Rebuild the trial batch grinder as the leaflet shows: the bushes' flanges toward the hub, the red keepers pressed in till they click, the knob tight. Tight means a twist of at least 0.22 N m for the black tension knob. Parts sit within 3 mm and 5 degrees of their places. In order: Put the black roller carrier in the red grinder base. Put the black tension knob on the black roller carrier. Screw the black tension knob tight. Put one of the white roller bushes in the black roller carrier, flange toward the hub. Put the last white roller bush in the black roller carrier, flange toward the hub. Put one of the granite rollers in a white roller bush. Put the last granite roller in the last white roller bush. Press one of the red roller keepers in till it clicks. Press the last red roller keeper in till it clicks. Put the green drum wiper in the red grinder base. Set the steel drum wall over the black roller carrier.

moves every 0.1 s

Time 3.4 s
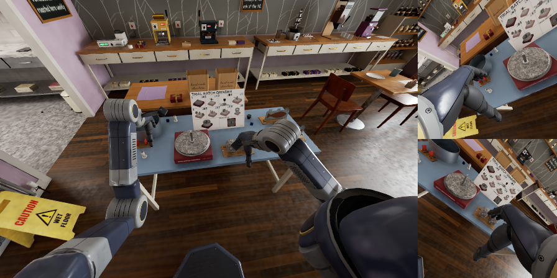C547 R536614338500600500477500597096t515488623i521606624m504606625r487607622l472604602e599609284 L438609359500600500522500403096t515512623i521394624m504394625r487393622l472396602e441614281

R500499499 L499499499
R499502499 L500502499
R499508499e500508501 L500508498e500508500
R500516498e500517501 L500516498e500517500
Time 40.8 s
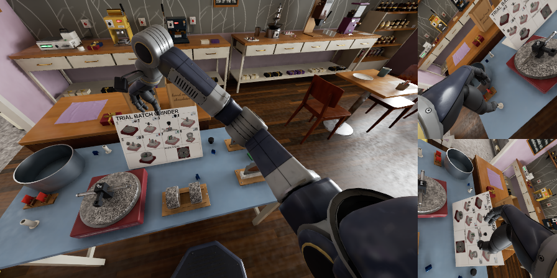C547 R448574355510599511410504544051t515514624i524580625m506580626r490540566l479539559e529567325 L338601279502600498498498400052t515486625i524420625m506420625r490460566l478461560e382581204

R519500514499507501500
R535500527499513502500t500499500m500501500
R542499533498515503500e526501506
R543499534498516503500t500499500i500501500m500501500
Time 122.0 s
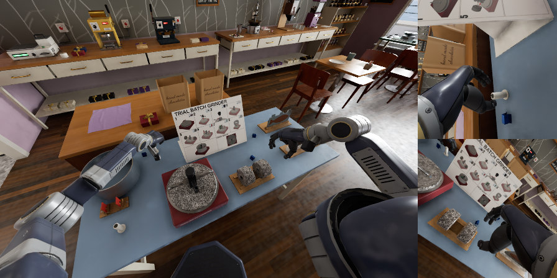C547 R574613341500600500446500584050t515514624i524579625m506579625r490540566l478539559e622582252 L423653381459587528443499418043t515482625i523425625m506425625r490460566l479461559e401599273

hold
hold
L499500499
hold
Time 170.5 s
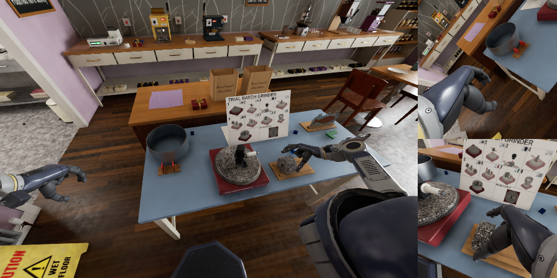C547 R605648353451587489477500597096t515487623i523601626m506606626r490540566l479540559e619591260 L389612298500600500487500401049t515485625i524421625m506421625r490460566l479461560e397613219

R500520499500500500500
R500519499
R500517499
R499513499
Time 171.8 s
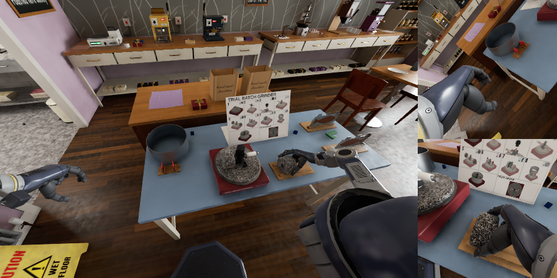C547 R605658353451587489478500597093t515493624i524604625m506598626r490540566l479540559e616596263 L389612298500600500488500401049t515485625i524421625m506421625r490460566l479461560e397613219

Rm500496500
Rm500496500
Rm500495500
Rt500514502i500491502m500495500r500500499
Rt501529502i499484503m500488499r500500497l500500497
Rt501540499i499480503m500482498
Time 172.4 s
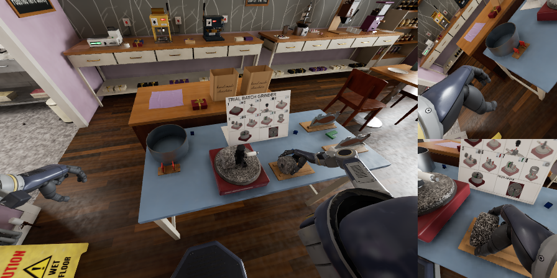C547 R605658353451587488477500597085t515497625i523598626m506596625r490540564l479540557e616596263 L389612298500600500488500401049t515485625i524421625m506421625r490460566l479461560e397613219

Rt501538499m500481498r500500497
Ri499483502m500479498r500500497l501501498
R499499500l501501498
Rr500500497l500501498
hold
R499498500r500501497l500500498
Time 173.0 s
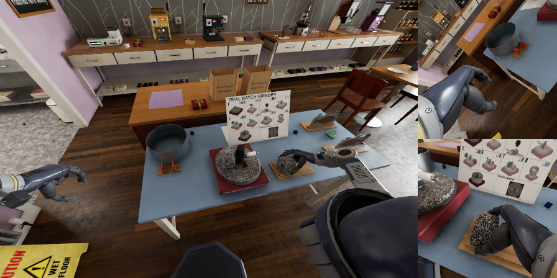C547 R605658353451587489478500597084t515498625i523598626m506596625r490540560l478541554e616596263 L389612298500600500488500401049t515485625i524421625m506421625r490460566l479461560e397613219

R499494500
R499487500r500501498l500501498
R496473501e507487494
R492461501e510481494
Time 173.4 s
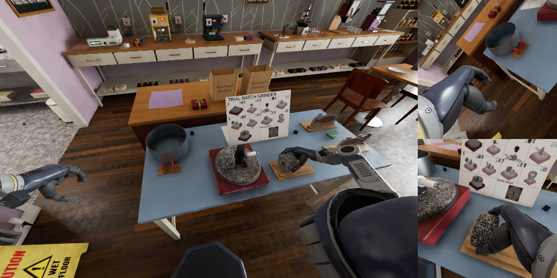C547 R603651353451587489478500597084t513498625i523598626m506596625r490541557l478542552e617594261 L389612298500600499487500401049t515485625i524421625m506421625r490460566l479461560e396613219

R484453503t504537499r500501499l500500499e510480495
R476456505e508483498
R465472509e504489503
R456488511r499501499e501496508
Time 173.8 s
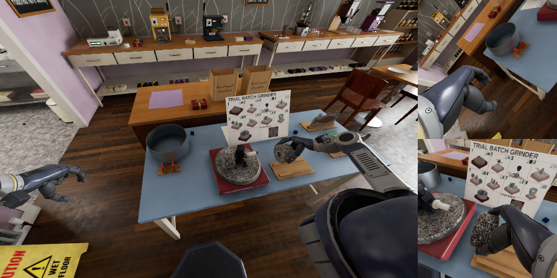C547 R591637357451587488477500597084t514498625i523598626m506596625r490542556l478542551e620587260 L389612298500600500488500401049t515485625i524421625m506421625r490460566l479461560e396613219

R453496511e499500511
R456497508e499499511
R467496504501499500500e499499510
R480496500e500499506
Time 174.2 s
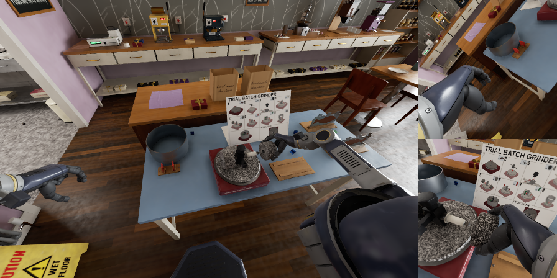C547 R574637359452587488476500597084t514498625i523598626m506596625r489543556l478542551e620587264 L389612298500600500488500401049t515485625i524421625m506421625r490460566l479461560e397613219

R491497499e500499503
Re500499502
R500497499
hold
Rt504536499
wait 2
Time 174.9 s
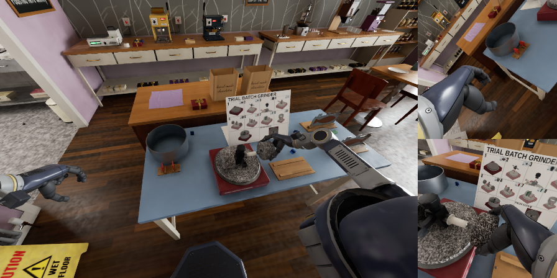C547 R573637360451587488477500597084t514498625i523598626m506596625r489543556l478542551e620587264 L389612298500600500488500401049t515485625i524421625m506421625r490460566l479461560e396613219

hold
hold
R497497498
R494498497500501501500
R491499495
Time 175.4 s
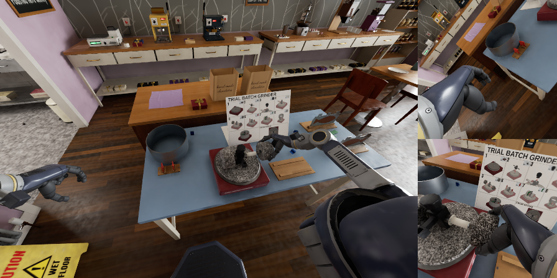C547 R571637359451586488477500597084t515498625i523598626m506596625r489543556l478542551e620587264 L389612298500600500488500401049t515485625i524421625m506421625r490460566l479461560e396613219

R488500494500500501500
R485499495500500501500
R483498495e501497502
R479497494e501496503
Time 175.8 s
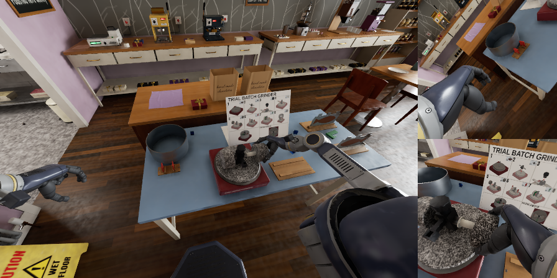C547 R564638357450586488477500597084t515498625i523598626m506596625r489543556l478542551e620587264 L389612298500600500488500401049t515485625i524421625m506421625r490460566l479461560e396613219

R476497493e501496504
R475496493e501495505
R479497494e501495505
R486497496
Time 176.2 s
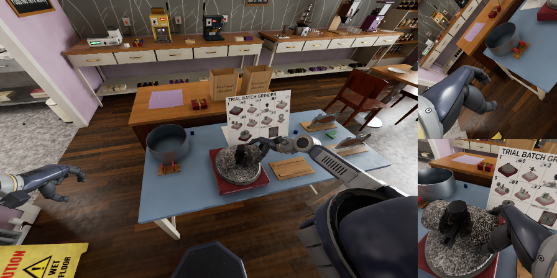C547 R554638355450586488477500597084t515498625i523598626m506596625r489543556l478542551e620586265 L389612298500600500488500401049t515485625i524421625m506421625r490460566l479461560e397613219

R494497497
hold
R499497498
hold
hold
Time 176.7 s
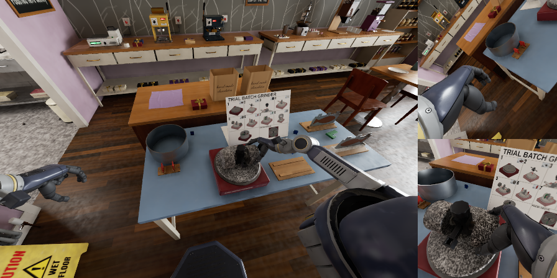C547 R553638354450586488477500597084t514498625i523598626m505596625r489543556l478542551e620586265 L389612298500600500488500401049t515485625i524421625m506421625r490460566l479461560e396613219

R499499499t502518501i500491501m500489500
Rt501500500i501500500m500499500
Rt500499500i500502500m500501500
R499498498t500498500i500501500m500503500
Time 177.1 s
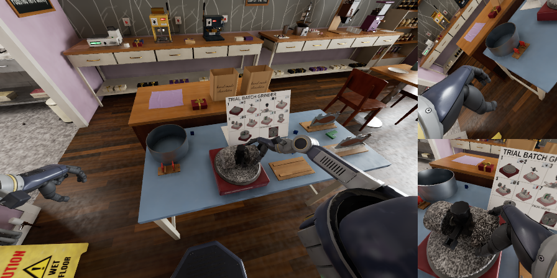C547 R553638355450586488477500597089t514496624i523600626m505598626r489543556l478542551e620586266 L389612298500600500488500401049t515485625i524421625m506421625r490460566l479461560e397613219

Rt501497500i500503500m500503500
Rt501494499i500504499m501508500r500499502l500499501
Rt501494499i500505499r501497503l501497503
Rr500498506l500499504
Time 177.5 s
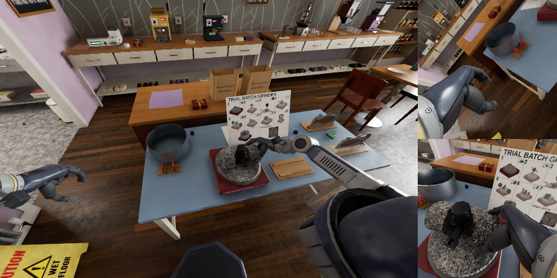C547 R553638355450586488477500597096t515489623i523605625m506606626r490540558l478539553e620586266 L389612298500600500488500401049t515485625i524421625m506421625r490460566l479461560e397613219

Rr500499504l501499503
Rt500499500r500500503l500501504
R502497499r500500502l501499504
R504492500i501502499r500500502l501499504
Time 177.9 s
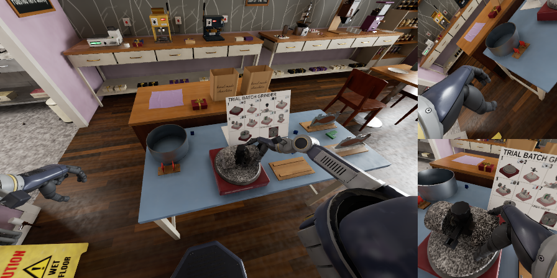C547 R554637355450586488477500597096t515488623i523604625m506606626r490540563l478539558e620586266 L389612298500600500488500401049t515485625i524421625m506421625r490460566l479461560e397613219

R507486501r500500502
R510481501r500500502l500500501
R510477501i500503499r500500502
R507475501e504486501
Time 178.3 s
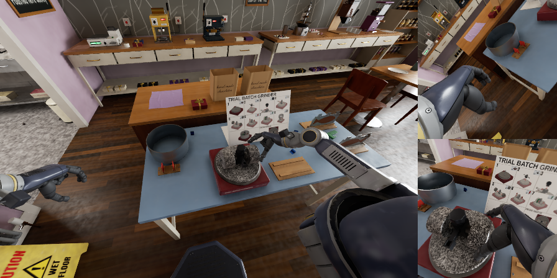C547 R557628356450586489477500597096t515488623i524603625m506606626r490540565l478539560e621582265 L389612298500600500488500401049t515485625i524421625m506421625r490460566l479461560e397613219

R505477500e504486501
R503482499
R502489500
R501495499
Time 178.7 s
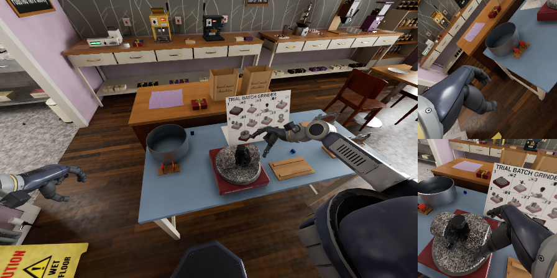C547 R559622356450586488477500597096t515488623i524604625m506606626r490540566l478539560e623578265 L389612298500600500488500401049t515485625i524421625m506421625r490460566l479461560e397613219

hold
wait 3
R500500500
R501501500
hold
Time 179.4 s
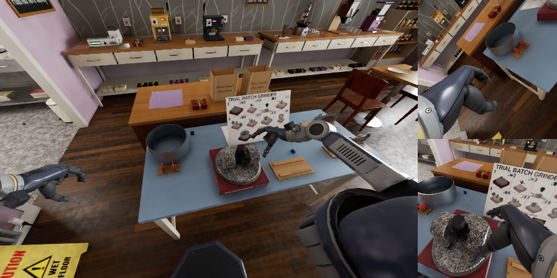C547 R559622356450586488477500597096t515488623i524604625m506606626r490540566l478539560e623578265 L389612298500600500488500401049t515485625i524421625m506421625r490460566l479461560e397613219

hold
R500499499
hold
Rm500499500
Ri498502499m499482499
Ri494502499m499456487
Ri493502499m500444463
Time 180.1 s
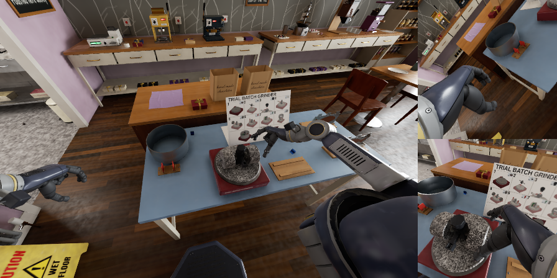C547 R559622356450586488477500597091t515488623i521604625m505583623r490540566l478539560e623578265 L389612298500600500488500401049t515485625i524421625m506421625r490460566l479461560e397613219

Ri494502499m501462455
Rm501484469
Ri499500500m501496488
Rm500498494
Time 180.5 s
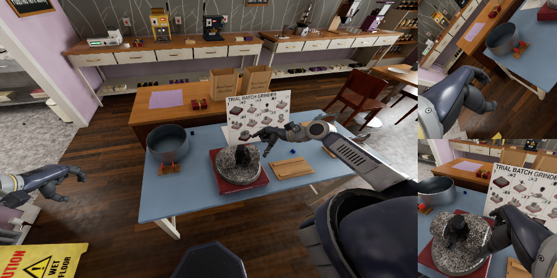C547 R559622356450586488477500597072t515488623i515606624m506544579r490540566l478539560e623578265 L389612298500600500488500401049t515485625i524421625m506421625r490460566l479461560e397613219

hold
R496498499500500499500t500501500i500499500m500500497
R490497498501500498500
R479494498502500496500t500505501i500496501
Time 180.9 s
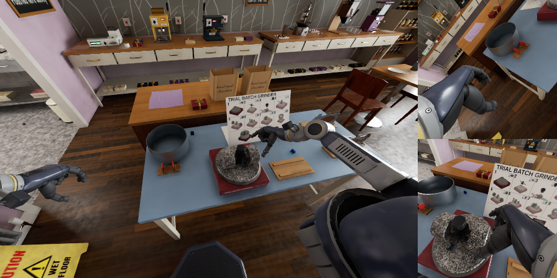C547 R557622356451586489477500597070t515489623i515604624m506543575r490540566l478539560e623577266 L389612298500600500488500401049t515485625i524421625m506421625r490460566l479461560e397613219

R467490497503500494500t500502501i500498501e501476519
R458489496503500492500t500504501i500496501
R452489496504501491500
R449490497504501491500t500504501i500495501
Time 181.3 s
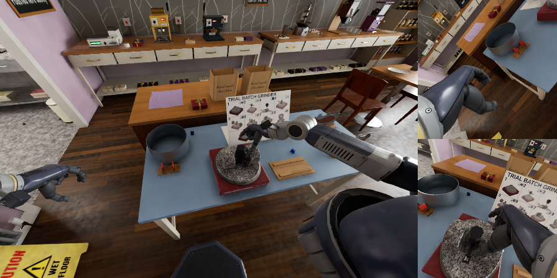C547 R540617355461592493477498597063t515494624i515600625m506543575r490540566l478539560e622565278 L389612298500600500488500401049t515485625i524421625m506421625r490460566l479461560e397613219

R449493496503501492500t500515502i500485502m500500498r500501498l501501498
R449495496503501493500t500504500i500495500m500500499r500501500l501500500
R449497497503501493500r500500501e470498550
R449498497503501494500t500497499i500502499m500500501l500500501e463496550
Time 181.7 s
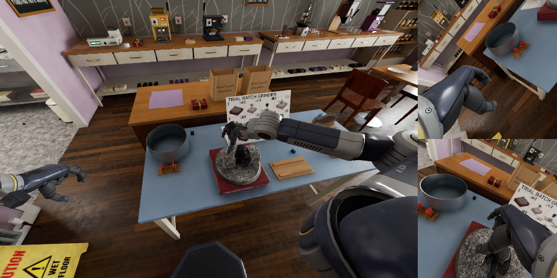C547 R518616354473596498478496597053t515500625i515592626m506543574r490540566l479539559e611562299 L389612298500600500488500401049t515485625i524421625m506421625r490460566l479461560e397613219

R449499497503501494500t500501499
R449499496503500493500t500503500i500496500
R449499496503500493500t500503500i500497500e446495540
R450499496503501494500t500504500i500496500e442495534
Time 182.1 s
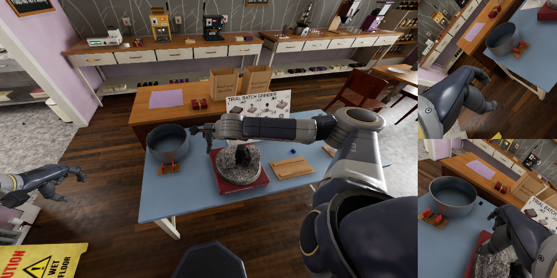C547 R495615352482598502478494597050t515502625i515590626m506543574r490540566l479539560e589560318 L389612298500600500488500401049t515485625i524421625m506421625r490460566l479461560e397613219

R450500496503500494500e440497528
R449500496503500494500t500504500i500496500e439498522
R450501496503500495500t500504500e438497515
R451506496503500494500t500504500i500496500e438501510
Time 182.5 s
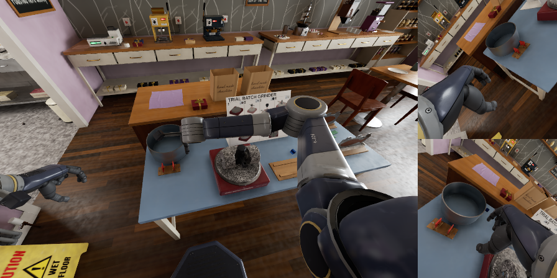C547 R473616351491599506478492597043t515507625i515585626m506543574r490540566l479539560e562559328 L389612298500600500488500401049t515485625i524421625m506421625r490460566l479461560e397613219

R452512496503500494500t500503500e438505503
R456521496503500494500t500503500i500496500e442509498
R463530496503501494500t500503500e448513494
R469537497503501494500t500503500i500496500e452517490
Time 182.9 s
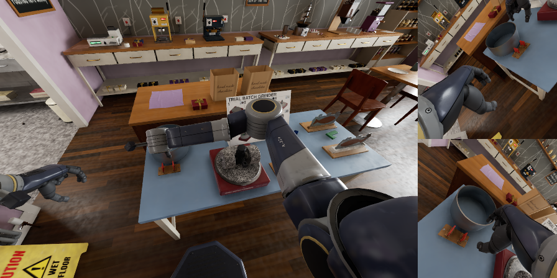C547 R454625350502599510478490597037t515511625i515581626m506543574r490540566l479539560e537562327 L389611298500600500488500401049t515485625i524421625m506421625r490460566l479461560e397613219

R473541498503500494500t500503500
R477542498503500494500t500503500i500496500
R480543497503500495500t500504500
R483535498502500496500t500504500i500497500
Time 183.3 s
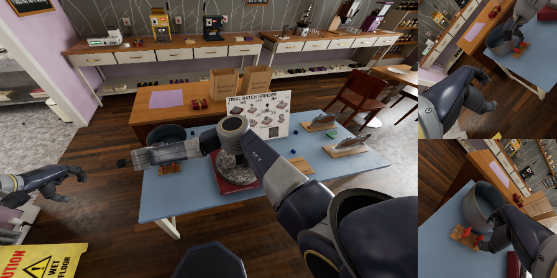C547 R443644349511598514477489597031t515514625i515577626m506543574r490540566l479539560e519573320 L389612298500600500488500401049t515485625i524421625m506421625r490460566l479461560e397613219

R489524499502500497500t500500499i500499500e477512485
R495513499t500506499i500492499m500500499r500500499l500500499
Rt500502500i500499500m501500500r500501500l500499500
Rt500506500i500495499m500500499r500500499l500500499
